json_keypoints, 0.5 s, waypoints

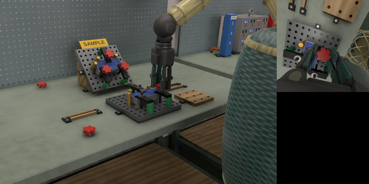R 521 33 106, 0 0 -100, -100 -2 0, 39. Base. Camera -259 804 489, 71 -60 -36, -63 -77 3
{"arm": {"points": [521.1, 32.9, 225.6, 550.9, 34.0, 105.6, 491.5, 32.6, 105.6]}, "base": [0.0, 0.0, 0.000]}

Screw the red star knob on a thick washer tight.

{"arm": {"points": [520.7, 31.5, 225.5, 545.2, 39.2, 105.5, 496.2, 25.0, 105.5]}}
